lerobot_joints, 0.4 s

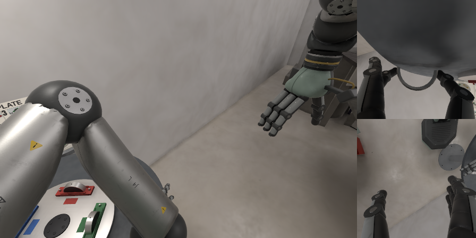R joints -7 144 20 105 -79 53 34, 432 -382 342, -1 0 -100, 0 100 0, 126, tips 0 -75 145, 23 74 147, 0 74 147, -23 74 147. L joints 112 -15 -132 126 -80 -39 152, 484 34 23, 76 4 -65, -8 100 -3, 79, tips 0 51 145, 23 -84 143, 0 -46 146, -23 -78 145. Torso joints 686. Base. Camera 142 -18 583, 82 -15 -55, -18 -98 0
{"right_j1.pos": -6.8, "right_j2.pos": 144.4, "right_j3.pos": 19.9, "right_j4.pos": 105.1, "right_j5.pos": -78.6, "right_j6.pos": 53.4, "right_j7.pos": 34.2, "right_grip.pos": 100, "right_thumb_x.pos": 0.0, "right_thumb_y.pos": -75.3, "right_thumb_z.pos": 145.1, "right_index_x.pos": 23.0, "right_index_y.pos": 73.6, "right_index_z.pos": 146.7, "right_middle_x.pos": 0.0, "right_middle_y.pos": 73.6, "right_middle_z.pos": 146.7, "right_ring_x.pos": -23.0, "right_ring_y.pos": 73.6, "right_ring_z.pos": 146.7, "left_j1.pos": 112.1, "left_j2.pos": -15.4, "left_j3.pos": -131.9, "left_j4.pos": 125.6, "left_j5.pos": -80.2, "left_j6.pos": -38.6, "left_j7.pos": 152.4, "left_grip.pos": 63, "left_thumb_x.pos": 0.0, "left_thumb_y.pos": 50.5, "left_thumb_z.pos": 144.8, "left_index_x.pos": 23.0, "left_index_y.pos": -83.5, "left_index_z.pos": 143.4, "left_middle_x.pos": 0.0, "left_middle_y.pos": -46.2, "left_middle_z.pos": 146.5, "left_ring_x.pos": -23.0, "left_ring_y.pos": -77.6, "left_ring_z.pos": 144.7, "t1.pos": 685.5, "forward.pos": 0.0, "left.pos": 0.0, "turn_left.pos": 0.0}

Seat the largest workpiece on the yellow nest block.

{"right_j1.pos": -6.7, "right_j2.pos": 144.4, "right_j3.pos": 19.8, "right_j4.pos": 105.1, "right_j5.pos": -78.6, "right_j6.pos": 53.4, "right_j7.pos": 34.1, "right_grip.pos": 100, "right_thumb_x.pos": 0.0, "right_thumb_y.pos": -75.3, "right_thumb_z.pos": 145.1, "right_index_x.pos": 23.0, "right_index_y.pos": 73.6, "right_index_z.pos": 146.8, "right_middle_x.pos": 0.0, "right_middle_y.pos": 73.6, "right_middle_z.pos": 146.8, "right_ring_x.pos": -23.0, "right_ring_y.pos": 73.6, "right_ring_z.pos": 146.8, "left_j1.pos": 111.5, "left_j2.pos": -16.7, "left_j3.pos": -132.3, "left_j4.pos": 124.8, "left_j5.pos": -81.2, "left_j6.pos": -38.2, "left_j7.pos": 153.7, "left_grip.pos": 51, "left_thumb_x.pos": 0.0, "left_thumb_y.pos": 44.6, "left_thumb_z.pos": 144.8, "left_index_x.pos": 23.0, "left_index_y.pos": -89.5, "left_index_z.pos": 139.4, "left_middle_x.pos": 0.0, "left_middle_y.pos": -37.2, "left_middle_z.pos": 146.5, "left_ring_x.pos": -23.0, "left_ring_y.pos": -79.6, "left_ring_z.pos": 144.7, "t1.pos": 685.6, "forward.pos": 0.0, "left.pos": 0.0, "turn_left.pos": 0.0}
